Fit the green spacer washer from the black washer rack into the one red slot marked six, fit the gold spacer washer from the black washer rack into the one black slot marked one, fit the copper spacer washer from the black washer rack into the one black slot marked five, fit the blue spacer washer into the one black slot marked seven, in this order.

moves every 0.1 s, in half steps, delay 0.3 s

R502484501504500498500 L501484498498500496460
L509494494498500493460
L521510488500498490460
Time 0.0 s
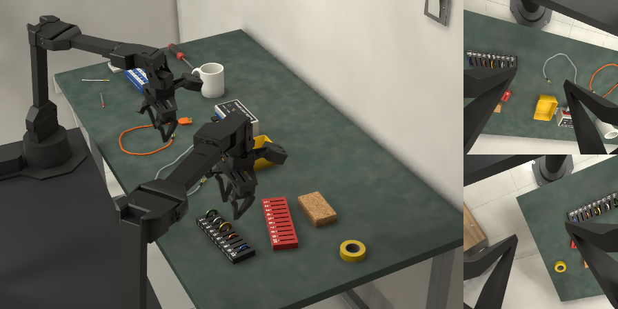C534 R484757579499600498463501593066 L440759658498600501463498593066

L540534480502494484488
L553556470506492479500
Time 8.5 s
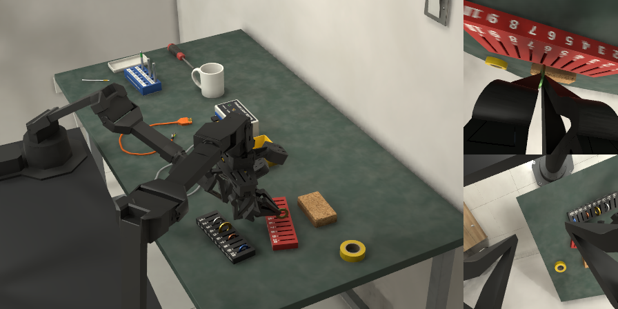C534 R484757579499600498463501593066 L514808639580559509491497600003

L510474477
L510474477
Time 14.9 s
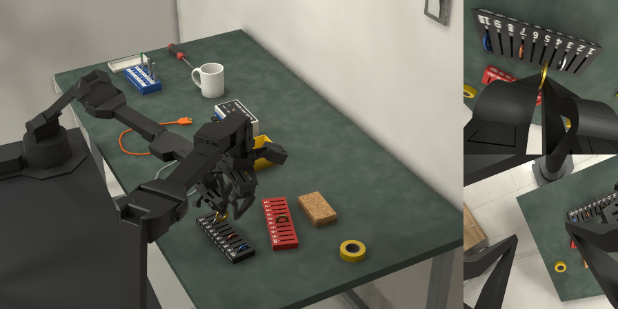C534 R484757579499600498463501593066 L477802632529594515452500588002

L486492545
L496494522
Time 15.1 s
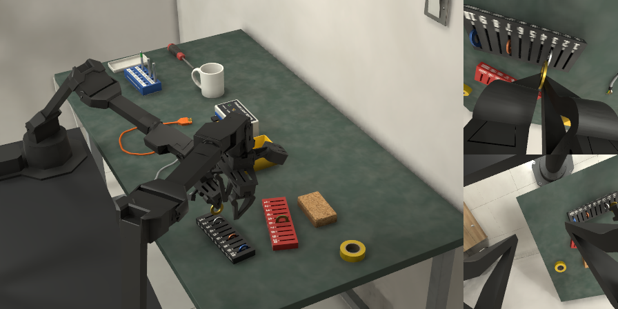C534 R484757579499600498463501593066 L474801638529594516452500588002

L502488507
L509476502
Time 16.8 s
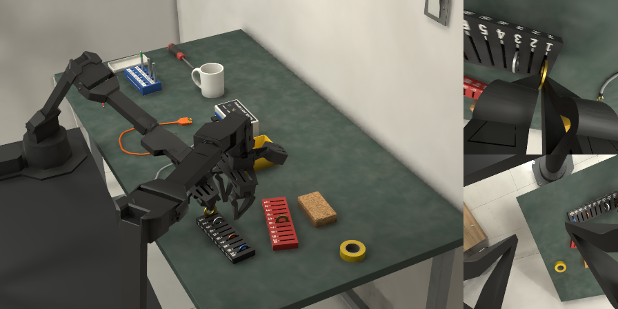C534 R484757579499600498463501593066 L469810647527594519451497587002

L509488494494498495500
L510482497492498491500
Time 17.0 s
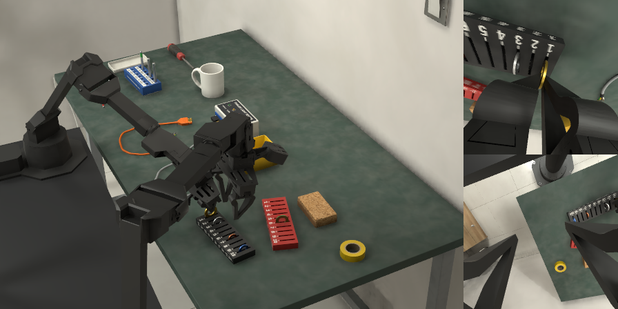C534 R484757579499600498463501593066 L470811646527594519451496587002

L510476500488500489500
L510472500
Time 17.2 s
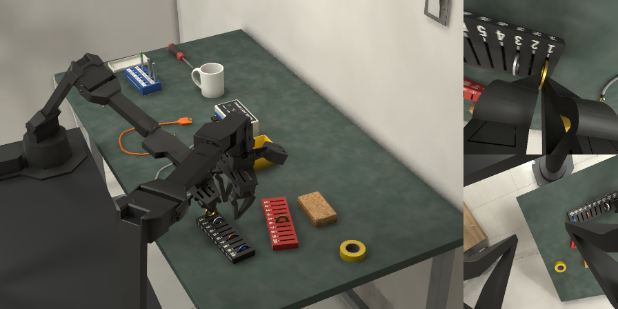C534 R484757579499600498463501593066 L470812646527594520451496587002

hold
hold
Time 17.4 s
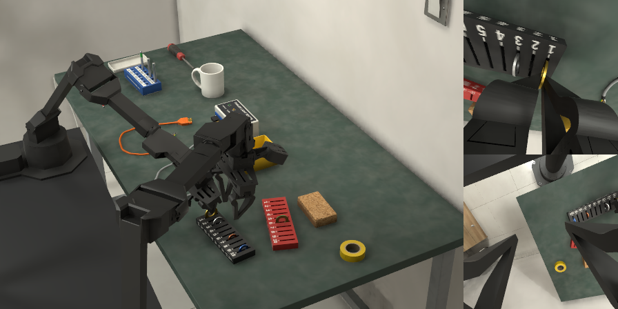C534 R484757579499600498463501593066 L470813647527594519450497587002

L511462498494498491514
hold
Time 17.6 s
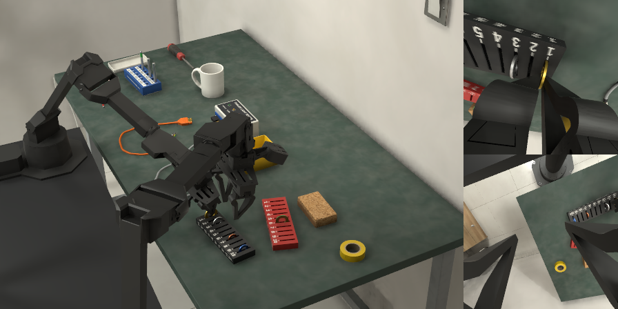C534 R484757579499600498463501593066 L470813647529594517451499587002

hold
hold
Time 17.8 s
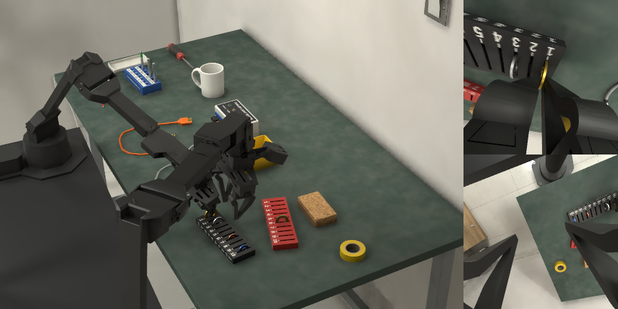C534 R484757579499600498463501593066 L470813647529594516451500587002

R499488504505500496460 L512458497
R500500517506498495460 L516438495
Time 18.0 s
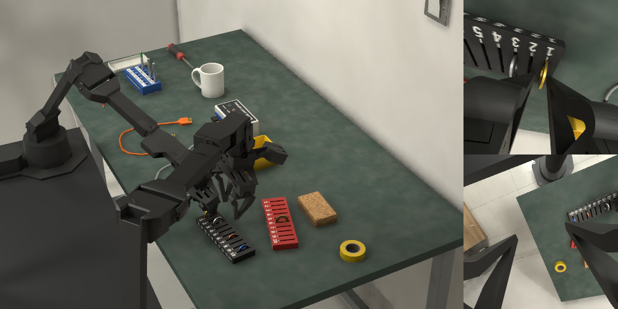C534 R484757579499600498463501593066 L469813647529594516451500587016

R498518533506496492465 L519414492494500491500
R493536555507492488500 L514388488
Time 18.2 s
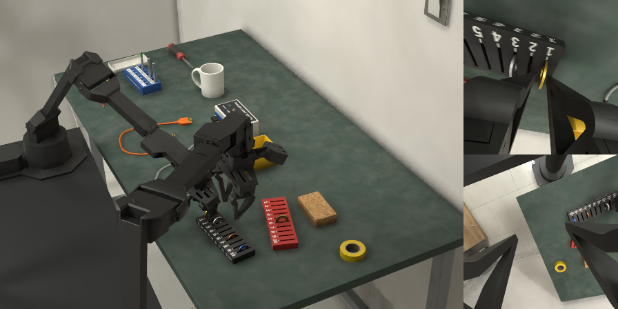C534 R484757579499600498463501593065 L469813647529594516451500587016

R492550574509490484500 L504370491493502490500
R493554592513488480500 L470376503494502491500
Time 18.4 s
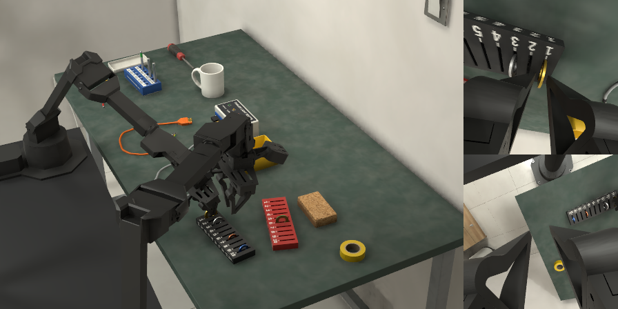C534 R485757580500600499463501593026 L469813647529594517451499587016

R493554602517488478500 L434390515496502495524
R495558606518486476500 L404410525
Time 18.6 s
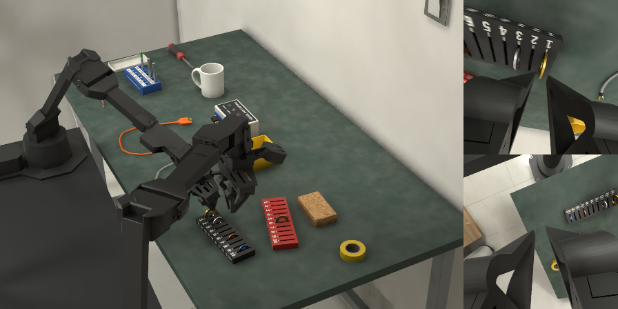C534 R485761584503600500461501592016 L469807647529594517451500587016

R497556608518486476500 L390420530
R498558606518486476500 L387424530
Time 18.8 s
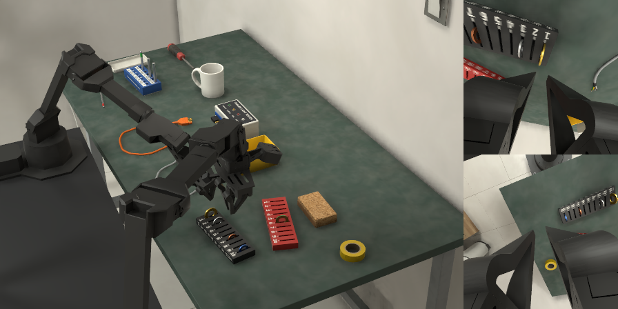C534 R484765589507600502459501591016 L468801647530594516451501587016

R499556607517488478500 L387424530
R498554606520488477500 L397430527
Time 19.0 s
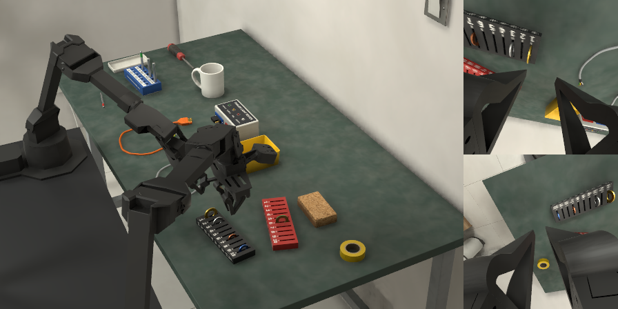C534 R483772598514599507455500589016 L459795650529594517451500587040

R498554606520488477500 L409436524498502496500
R498552606520486477500 L427448520
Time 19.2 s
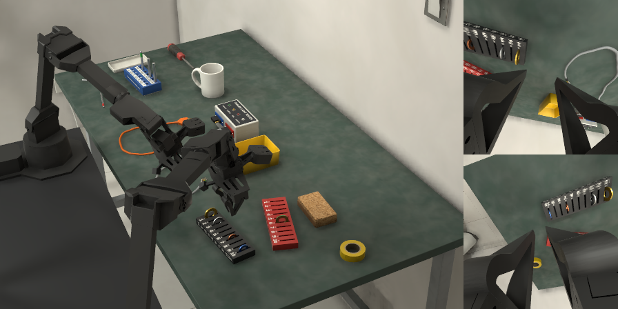C534 R483779605519598510452500588016 L450791653529594517451500587040

R499552602517486478500 L445458516
R499550582 L466468509
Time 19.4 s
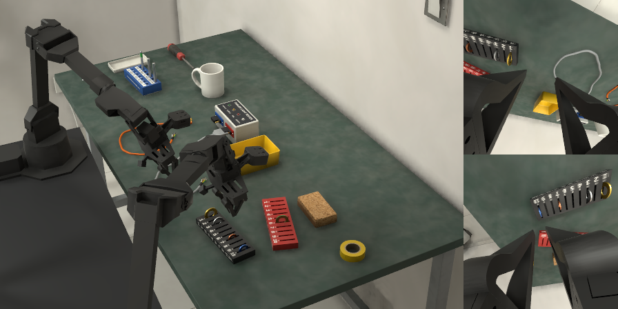C534 R483783611523597513450500587016 L443787655529594516451500587040

R499548557
R500538533
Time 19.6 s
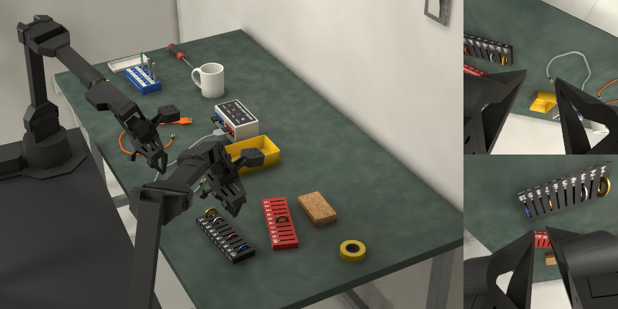C534 R483791620529594519446499584016 L436784657529594517452499588040

R502526517505498496500
R500508510
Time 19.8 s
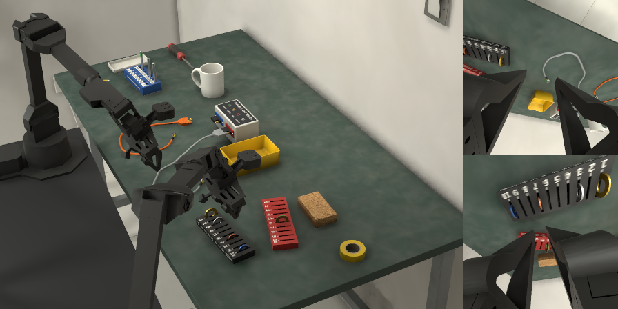C534 R483797626532592521444500583016 L433783658529594517452499588040

hold
R498492506503500500500
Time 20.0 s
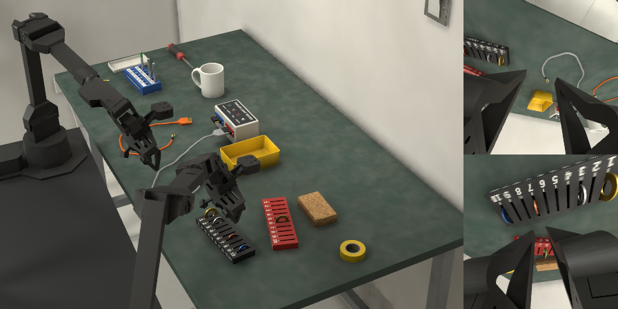C534 R483801627532592522444500583016 L433782658529594517452499588040

R498488506
hold
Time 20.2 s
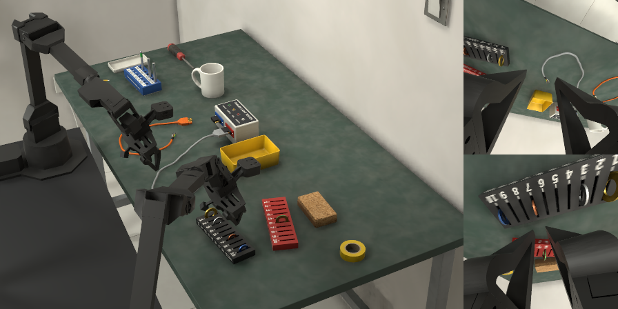C534 R483802628533592522443500583016 L432782658529594517452499588040

hold
R498492506504498498500
